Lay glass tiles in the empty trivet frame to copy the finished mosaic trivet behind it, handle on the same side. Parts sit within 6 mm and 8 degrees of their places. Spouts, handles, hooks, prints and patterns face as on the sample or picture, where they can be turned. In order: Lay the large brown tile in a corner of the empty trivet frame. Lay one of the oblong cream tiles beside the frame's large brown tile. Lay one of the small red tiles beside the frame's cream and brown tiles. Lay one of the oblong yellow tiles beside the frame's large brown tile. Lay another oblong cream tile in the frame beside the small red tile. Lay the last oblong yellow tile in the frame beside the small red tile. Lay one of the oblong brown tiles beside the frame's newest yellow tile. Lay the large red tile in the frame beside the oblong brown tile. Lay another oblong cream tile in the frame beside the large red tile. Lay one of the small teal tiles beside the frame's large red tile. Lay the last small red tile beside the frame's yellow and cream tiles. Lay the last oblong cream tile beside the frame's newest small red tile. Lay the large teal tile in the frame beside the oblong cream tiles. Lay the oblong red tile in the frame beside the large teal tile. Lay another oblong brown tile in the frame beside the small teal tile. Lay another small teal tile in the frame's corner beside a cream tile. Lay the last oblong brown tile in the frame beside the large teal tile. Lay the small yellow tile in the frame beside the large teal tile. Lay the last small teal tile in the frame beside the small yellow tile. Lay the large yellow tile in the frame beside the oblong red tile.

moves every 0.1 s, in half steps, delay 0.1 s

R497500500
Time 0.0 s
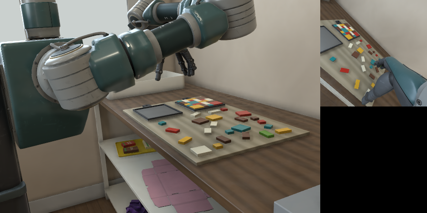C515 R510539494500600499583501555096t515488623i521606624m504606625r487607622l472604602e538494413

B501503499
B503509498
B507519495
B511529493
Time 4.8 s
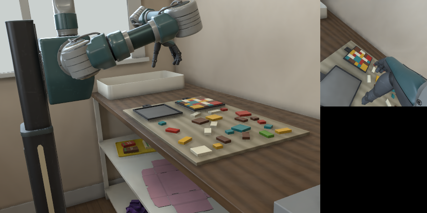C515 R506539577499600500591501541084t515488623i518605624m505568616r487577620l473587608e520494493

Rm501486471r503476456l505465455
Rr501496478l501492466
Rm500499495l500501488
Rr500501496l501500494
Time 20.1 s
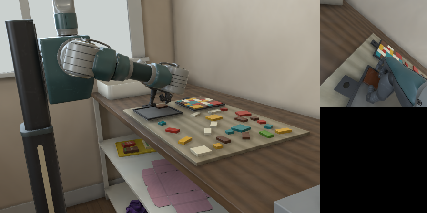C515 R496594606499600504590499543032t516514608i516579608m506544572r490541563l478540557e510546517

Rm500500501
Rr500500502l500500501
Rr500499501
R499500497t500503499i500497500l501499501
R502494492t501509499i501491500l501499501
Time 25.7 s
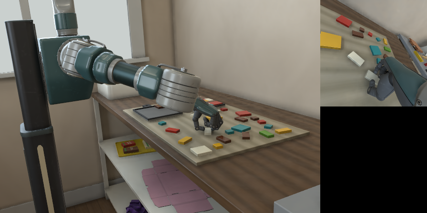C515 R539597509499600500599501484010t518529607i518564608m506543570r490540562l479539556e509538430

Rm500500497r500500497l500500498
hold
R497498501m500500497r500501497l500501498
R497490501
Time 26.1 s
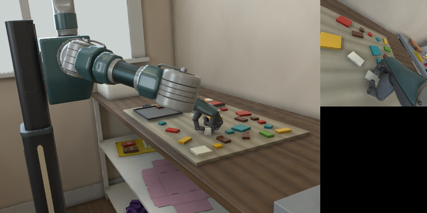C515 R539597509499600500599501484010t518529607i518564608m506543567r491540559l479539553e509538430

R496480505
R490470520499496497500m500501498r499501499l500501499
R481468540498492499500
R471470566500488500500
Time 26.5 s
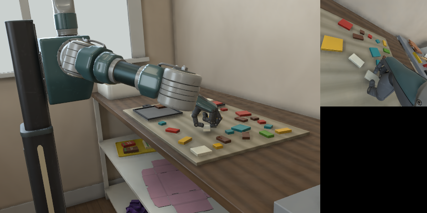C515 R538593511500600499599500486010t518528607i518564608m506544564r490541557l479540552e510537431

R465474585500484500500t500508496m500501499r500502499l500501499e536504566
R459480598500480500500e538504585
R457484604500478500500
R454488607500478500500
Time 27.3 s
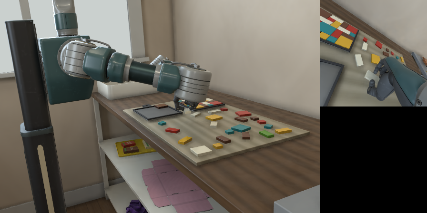C515 R523587550499600500599501513011t518529607i517564608m506545563r490543556l478542551e522541465

R454498607500478500500e498506598
R454500607502480501500e493504596
R456502606502480501500e487504594
R457504602503480499500e482504589
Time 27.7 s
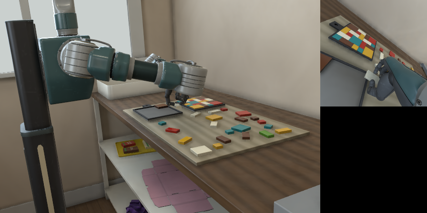C515 R514587572499600499596501527011t518529607i517564608m506545563r490543556l478542551e522541486

R460506594501480498500e481500580
R465508579500484500500
R472510562502488501500
R483510541502492501500
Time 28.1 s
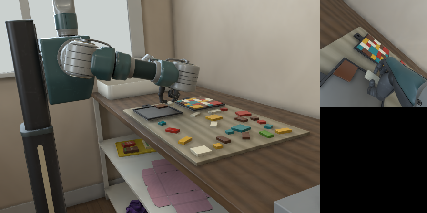C515 R507588590499600499592501539011t518529607i517564608m506545563r490543556l478542551e518542503

R488510524502494501500
R494506511
hold
R498500499501500498500
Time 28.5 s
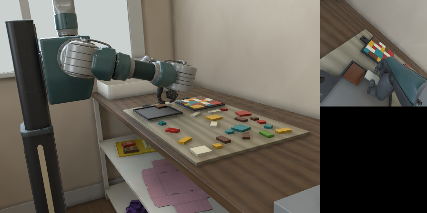C515 R505590595499600500591501542011t518529607i517564608m506545563r490543556l478542551e516543507

hold
hold
R498506499502498501500
R498514499506498502500
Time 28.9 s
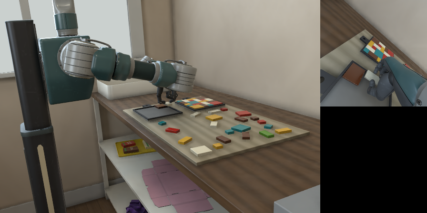C515 R505590594500600500591500542011t518529607i517564608m506545563r490543556l478542551e516543507

R498520499
R498520499
R497516503
R498512506
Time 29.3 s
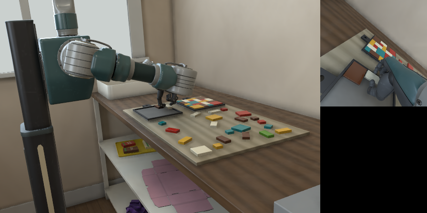C515 R505594594499600503590500543011t518529607i517564608m506545563r490543556l478542551e516545506

hold
hold
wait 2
Rt499506497i501493496
Rt500502499i501498499
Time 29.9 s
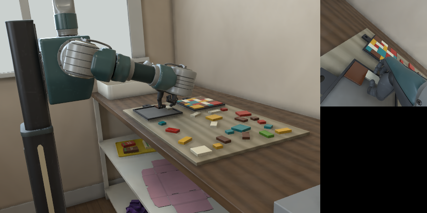C515 R505595595499600503590500543011t518529607i517564608m506545563r490543556l478542551e516546506

Rt500499500i500501500
Rt500498500
Ri499502500
Rt500499500m500499503r500499502l500499502
Rt500501500m500498507r500499504l500499503
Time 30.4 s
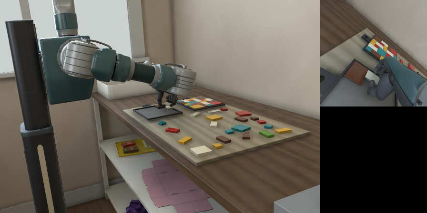C515 R505595595499600503590500543013t517527607i517565608m506545563r490543556l478542551e516546506

Rm500498507l501497504
Ri500500499m500499507r500499506l501499505
Rm500500505r500500504
Rr500500503l500500503
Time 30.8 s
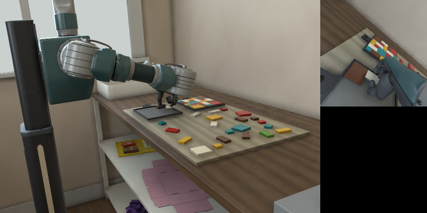C515 R505595595499600503590500543012t518528607i517566608m506543570r490541560l479539555e516546506

Rm500501502r500500502
R500496500t500498499i500502500l500500502
R500488500r500500502
R511480497r500499501
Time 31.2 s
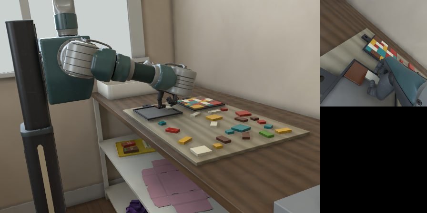C515 R505595595499600503590500543013t518527606i517567608m506544574r490541564l478539558e516546506

R530478493r500499501e512478487
R555480486499502497500r500499501
R573482481498504499500
R589486478498506499500
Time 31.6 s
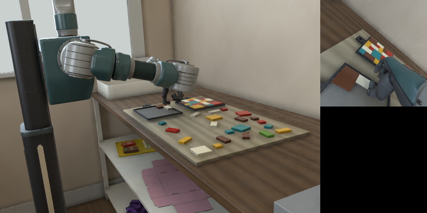C515 R513591593500600502591500542015t518526606i517568608m506544574r490540566l478540559e518543503

R598490476500506500500
R602494476500506500500e513482464
R605496474498506499500
R605498474499506497500
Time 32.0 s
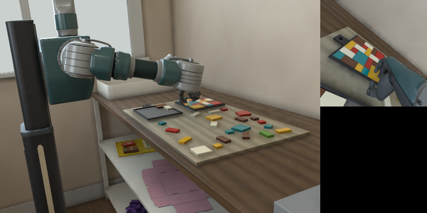C515 R533589588499600501592501538015t518526606i517568608m506544574r490540566l479540559e521540495

R605502474499506497500
R602504476498506499500
R595508478498506499500
R581512482501506498500
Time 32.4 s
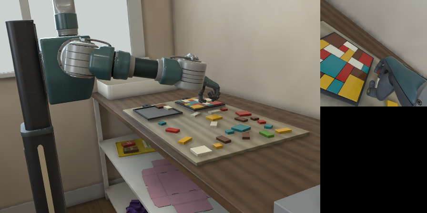C515 R555590583499600500594501534015t518526606i517568608m506544574r490540566l479540559e522538491

R566514485501504498500e500498500
R545516489
R527514494500502500500
R509512497
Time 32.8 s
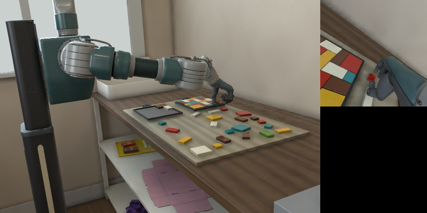C515 R568593580499600500595501532015t518526606i517568608m506544574r490540566l479540559e522538491

hold
R498502499
R497500501
hold
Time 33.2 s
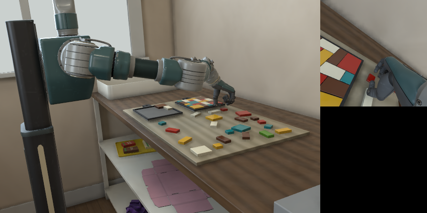C515 R569594579499600500595501532015t518526606i517568608m506544574r490540566l479540559e522538491

hold
R498506499
R499514497
R499518497
R498514499
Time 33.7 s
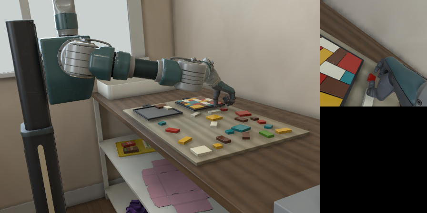C515 R569596579499600500595501532015t518526606i517568608m506544574r490540566l479540559e522539491

hold
hold
hold
Rt500504501i500495500
hold
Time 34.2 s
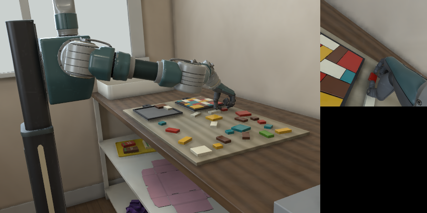C515 R569598579499600500595501532015t518526606i517568608m506544574r490540566l479540559e522540491

Rt500504500
Rt500501500
Rt500501498i501497498r500500499
Rt500504497i501494497m500500497r500500497l500500498
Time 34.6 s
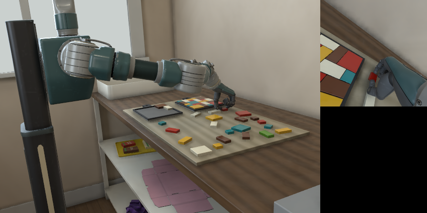C515 R569597579499600500595501532010t518529607i517565608m506544574r490540566l479540559e522540491

Rt500507497i501492497l501500497
Ri501493497m500500497r500500497
Rt501508497i502491497m500500497r500500497l501501498
Rm500500497r500500497l500500498
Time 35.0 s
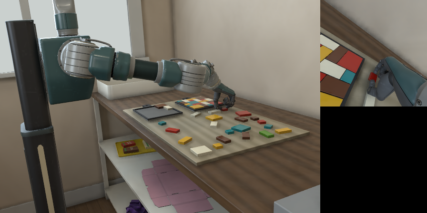C515 R569598579499600500595501532010t517529607i518564608m506544571r490540563l479540556e522540491

Rm500500497r500500497l500500498
hold
R496500501498500499500m500500497r500501497l500501498
hold
hold
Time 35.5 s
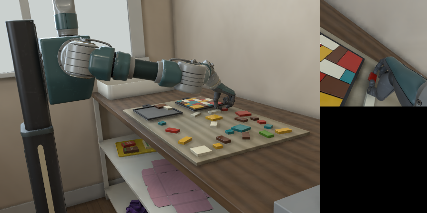C515 R569597579499600500595501532010t518528607i518564608m506544567r491540559l479540554e522540491

R497490501m500500497r499501498l500501498
R493480502
R475468505
R453464510m500501499r500502499
